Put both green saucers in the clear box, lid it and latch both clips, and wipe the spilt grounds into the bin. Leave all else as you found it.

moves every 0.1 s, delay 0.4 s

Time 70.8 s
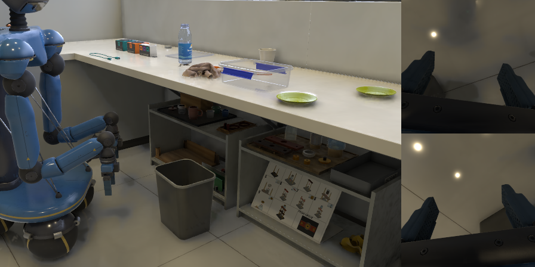C519 R401704640500600500492500600094e330670613 L389705718500600500492500600094e313669721

hold
R500497500 L500498500
R500492500e500492500 L500492500e500492500
R500484500e500483500 L500484500e500483500
R500478500e500479500 L500478500e500479500
R500474500e502479501 L500474500e502480500
R500477500e501480500 L500476500e501480500
R500479500e500480500 L500479500e500480500
R500481500e500480500 L500481500e500480500
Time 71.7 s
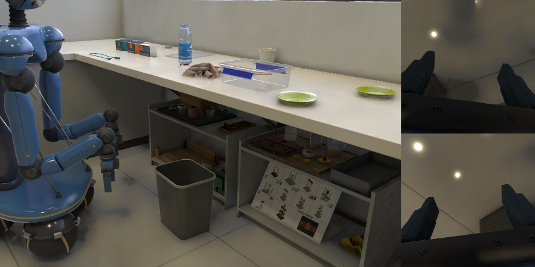C519 R401697640500600500492500600094e330664613 L389698718500600500492500600094e313663721

R500481500e500480500 L500481500e500480500
R500481500e500480500 L500480500e500480500
R500480500e500480500 L500480500e500480500
R500483500e499480500 L500483500e499480500
R500490500e498484499 L500490500e498484500
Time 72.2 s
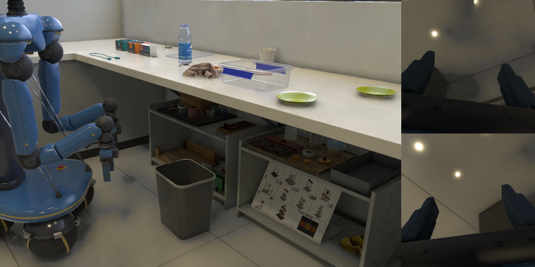C519 R401684640500600500492500600094e331653613 L389685718500600500492500600094e314652721

hold
hold
hold
hold
hold
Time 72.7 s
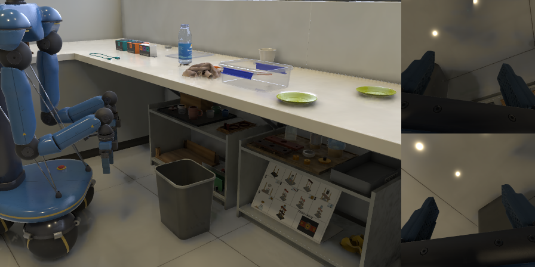C519 R401678640500600500492500600094e330644613 L389679718500600500492500600094e313643721

R504501498501503499476 L500498502500498499460
R510503495502506499500 L500497505501497497460
R520506496503510499500 L499496508502495496460
R528508498503513499500 L499494511502493495460
R532508503502515499500 L500493513502492494463
R534507507501516500500 L499493514503492493500
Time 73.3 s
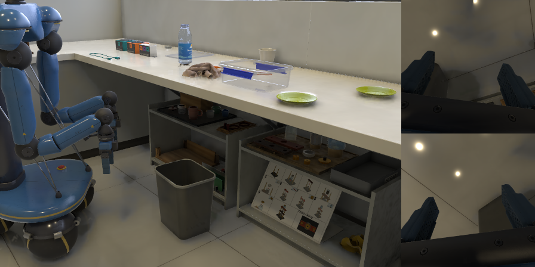C519 R403679639501600501497499600086e331644613 L389678719502600501490500600092e312643721

R535505510501516500500 L499493515503491493500
R536504511500515500500 L499492515503491493500
R536503512500515500500 L499491515503491493500
R536503512500515500500 L499492516503491493500
R536502510500515500500 L499492515503491493500
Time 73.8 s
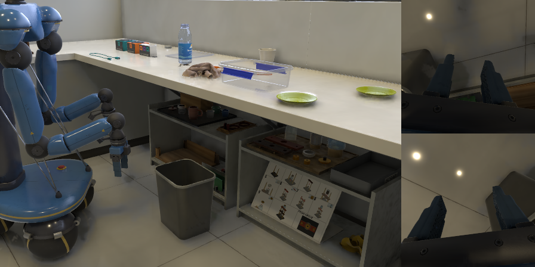C519 R419683640502600504522495597070e345643617 L389675725512599506477497597040e306642720

R535501509501515500500 L499491515503491493500
R534503508501516499500 L499491516504491492500
R533505508501516499500 L498492516504490492500
R531507508501515499500 L498492515503490493500
R531510508501515499500 L499491515503491493500
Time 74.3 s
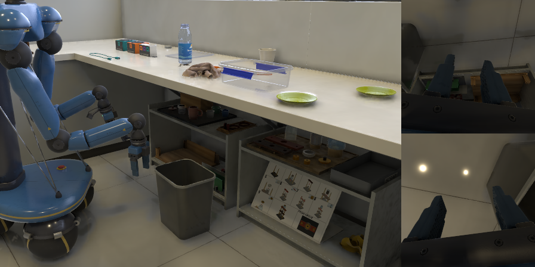C519 R441685647502600504552495585070e364637623 L388670734525596515458497591040e299641718

R530511508501515499500 L499492514503492494500
R527511508500514499500 L499493512502494495500
R521509507500511499500 L499495509501495496500
R513505505500507499500 L499497507501496497500
R506502502 L499498504501498498500
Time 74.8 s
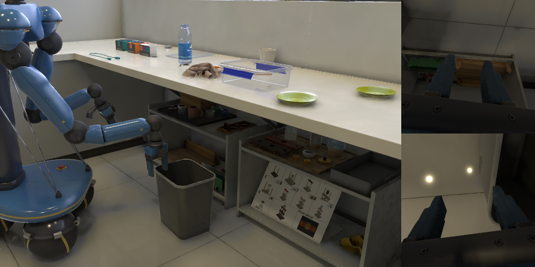C519 R457690651504600504573494568070e380629627 L388666742533591525443498582040e293639716

hold
hold
hold
R498501505
R495502511
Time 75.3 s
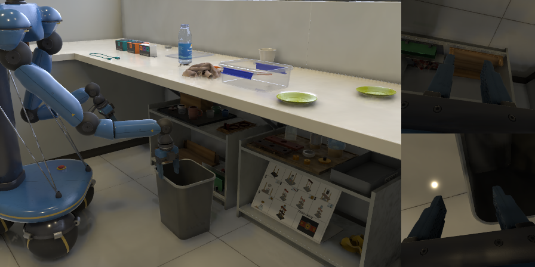C519 R465693654506600504583493556070e386624629 L387664746537588529437500578040e292638715

R491504520
R488507526
R490516522
R494524513
R497528506501500500500
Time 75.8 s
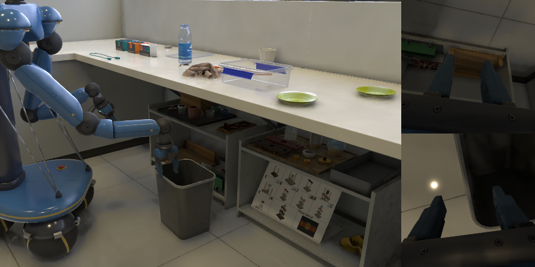C519 R463695660506600504582493556070e385624631 L387664746537588529437500578040e292638715

R499527502
R500521500
R501513500
R500505500
R500501500
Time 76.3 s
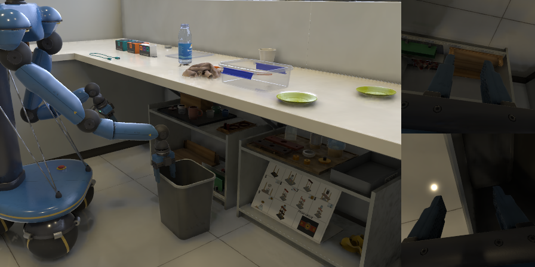C519 R460708665506600504582493556070e387622635 L387664746537588529437500578040e292638715

hold
R500499500500500500460
R500499500500500500460
R500500500500500500460
hold
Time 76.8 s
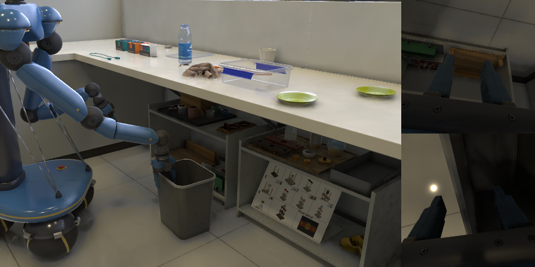C519 R460711666506600504582493556070e389620636 L387664746537588529437500578040e292638715

R500499500500500500460
R500499500500500500460
R500500500500500500467
hold
hold
hold
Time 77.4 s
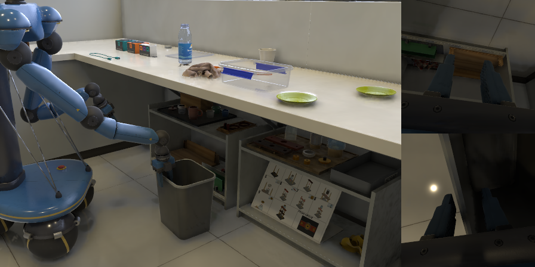C519 R460710666506600504582493556030e389620636 L387664746537588529437500578040e292638715

R500498500
R500494500
R500490501
R497485503
R489482507
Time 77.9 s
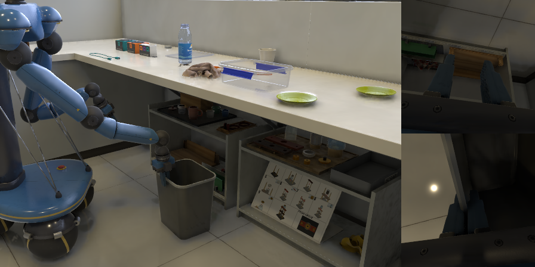C519 R460711665506600504582493556008e389620636 L387664746537588529437500578040e292638715

R476488514501499499500
R466495520501498499500
R461499521501498499500
R462499522501498499500
R461499522501498499500
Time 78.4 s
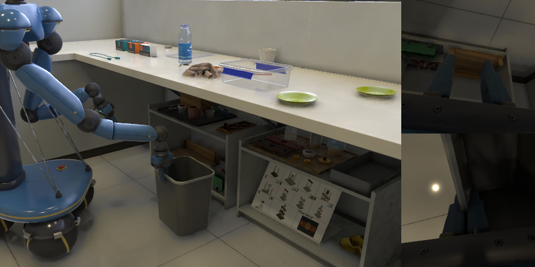C519 R456704668505600504582494556008e380626635 L387664746537588529437500578040e292638715

R461499522501498499500
R461499522
R461499523501498499500
R461499523501498499500
R462499522501498500500
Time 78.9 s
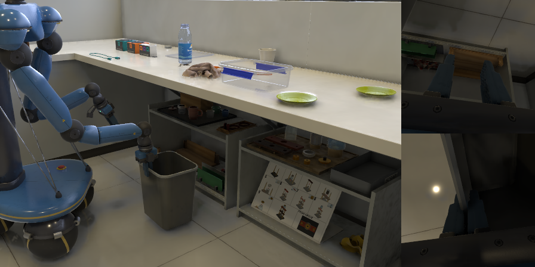C519 R434704679505600504580494559008e363636634 L387664746537588529437500578040e292638715

R467501519
R474504515501499499500
R486508508
R496512503
R500510500
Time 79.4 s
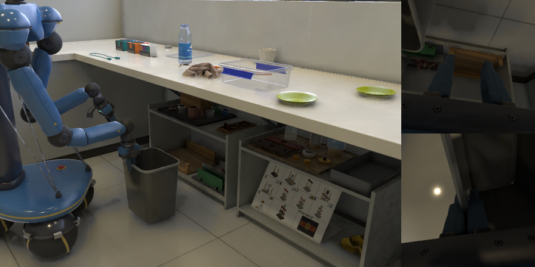C519 R412704692504600504578494562008e352639634 L387664746537588529437500578040e292638715

R501506500
hold
R500500500
hold
hold
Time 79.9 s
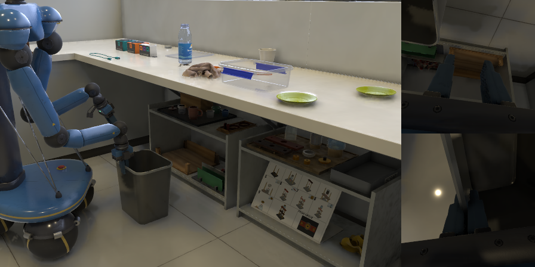C519 R407710695504600504578494562008e351639634 L387664746537588529437500578040e292638715

R500500500500500500540
R500500500500500499540
R500500500500500499540
R500499500500500500540
R500499500500500500540
R500500500500500500526
hold
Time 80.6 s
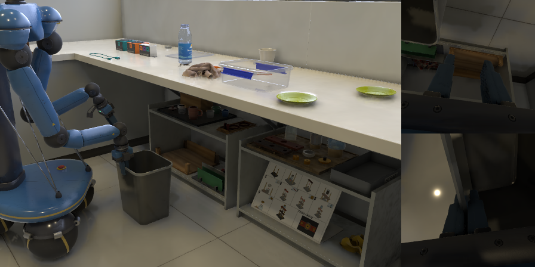C519 R407711695505600504578493562009e351639634 L387664746537588529437500578040e292638715

hold
R500496499
R500490499
R500481500
R499471500
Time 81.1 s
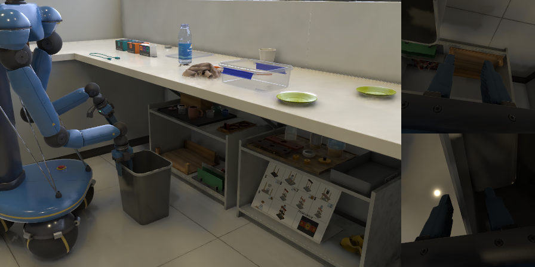C519 R407710695505600504578493562050e351639634 L387664746537588529437500578040e292638715

R500470500
R500478500
R502485497500499499476
R506490490500497498500
R511489480500495496500
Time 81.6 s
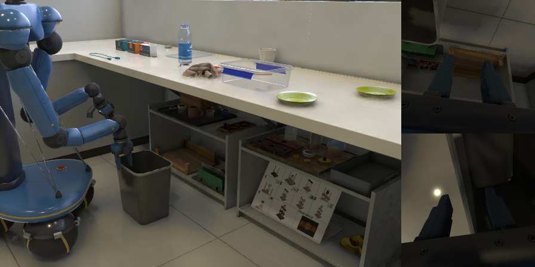C519 R407698695505600505578493562050e350640633 L387664746537588529437500578040e292638715

R517485470500494494500
R520482464500492493500
R521480462500492493500
R521480461499492493500
R522480462499492492500
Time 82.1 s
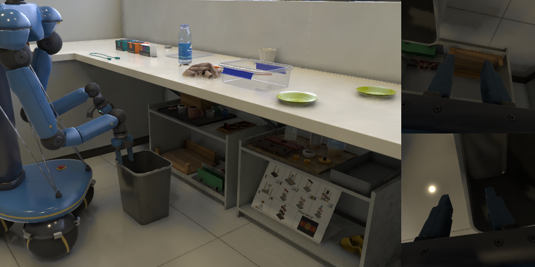C519 R412691686511599506573488567039e348641629 L387664746537588529437500578040e292638715

R522479463499492492500
R523477463498492492500
R523477464497491493500
R524477466497491493500
R525475469496492492500
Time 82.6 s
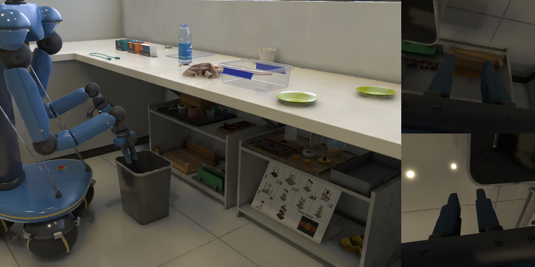C519 R424680665524597508559479578026e344643621 L387664746537588529437500578040e292638715

R526473471495492492500
R527471474493492493500
R528469479491493494500
R529468482490493494500
R530469484490493494500
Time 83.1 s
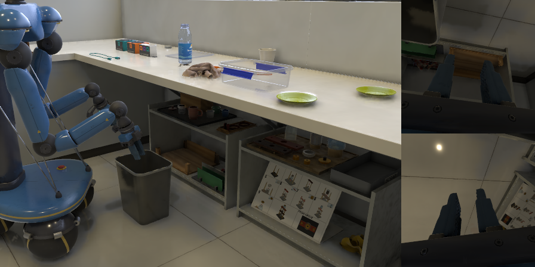C519 R438666646536593507541477588026e347643619 L387664746537588529437500578040e292638715

R530468485489493494500
R528467486489493494500
R524472489491495495500
R517480493493496496500
R510488496
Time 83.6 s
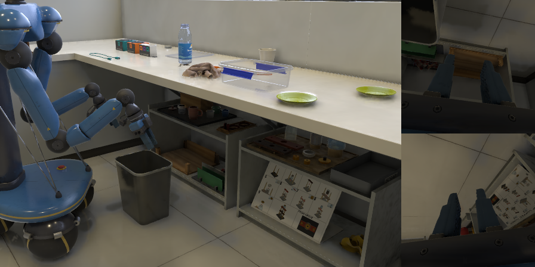C519 R454648636547588496526490596026e361639621 L387664746537588529437500578040e292638715

R504495499498499499500
hold
R500500500500500500500
hold
R500499500 L500499500
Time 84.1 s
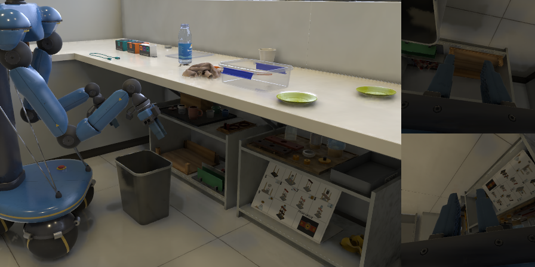C519 R462639632552585490519500598026e369635623 L387664746537588529437500578040e292638715

R500497500e500497500 L500497500e500497501
R500494500e499493500 L500493500e500493501
R500490500e499490500 L500490500e499489501
R499488500e500487500 L500488500e499487500
R499485500e500485500 L500485500e500484500
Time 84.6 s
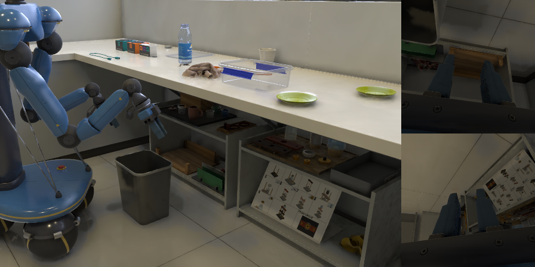C519 R462638632552585490519500598026e369635623 L387664746537588529437500578040e292638715

R500482500e500482500 L500481500e500482500
R500478500e501480500 L500478500e500480501
R500476500e502479501 L500476500e501480501
R500475500e503478501 L500475500e502480501
R500477500e502479501 L500477500e501480501
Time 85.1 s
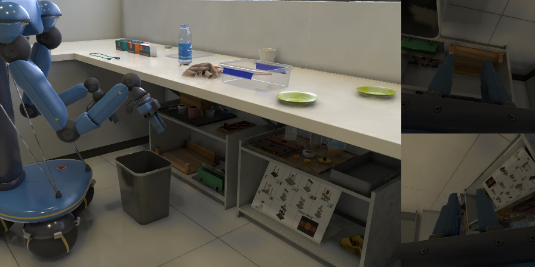C519 R462629632552585490519500598026e369627623 L387654746537588529437500578040e292630715

R500480500e500480500 L500480500e500480500
R500479500e500480500 L500479500e500480500
R500479500e500480500 L500479500e500480500
R500481500e499480500 L500481500e499480500
R500481500e499480500 L500481500e499480500
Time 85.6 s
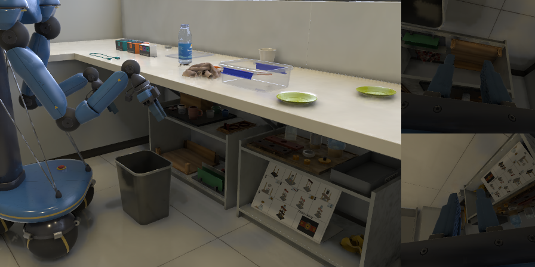C519 R462616632552585490519500598026e370615623 L387642746537588529437500578040e292619715

R500479500e500480500 L500480500e500480500
R500480500e500480500 L500480500e500480500
R500480500e500480500 L500480500e500480500
R499480500e500480500 L500480500e499480500
R500480500e500480500 L500480500e499480500
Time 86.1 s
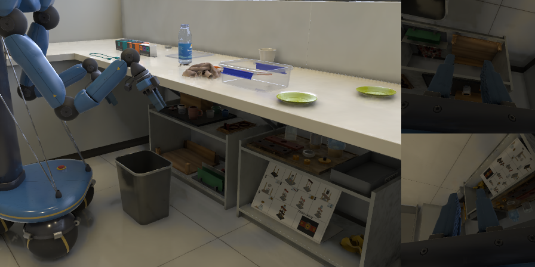C519 R462606632552585490519500598026e370604623 L387631746537588529437500578040e292607715

R500480500e500480500 L500479500e500480500
R500479500e500480500 L500480500e500480500
R500480500e500480500 L500480500e499480500
R500481500e500480500 L500481500e499480500
R500479500e500480500 L500479500e500480500
